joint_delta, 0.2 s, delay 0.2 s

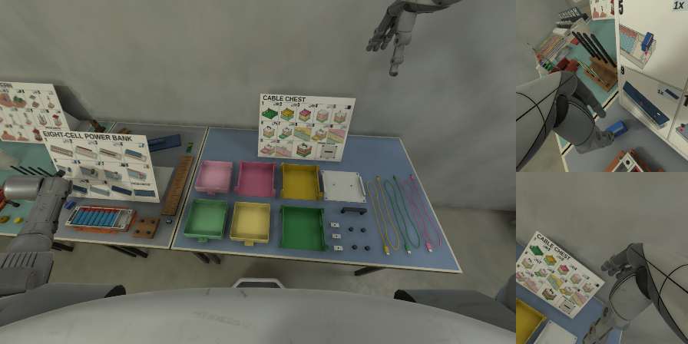R joints 69 72 -35 99 -107 89 -141, 630 -292 555, 0 0 -100, 100 0 0, 104, tips 9 -10 133, 25 112 135, 7 113 135, -11 113 131. L joints 10 44 7 53 13 -52 55, 474 819 58, 0 0 -100, -37 -93 0, 13, tips 15 -30 134, 17 -71 135, 7 -47 80, -11 -43 72. Torso joints 878. Base. Camera 127 2 786, 57 1 -82, 1 -100 0

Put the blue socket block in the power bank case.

R500499500499500500499500t500500500 L514494491460496528499499t500500500i499501500m500500500r500500500 B500500500
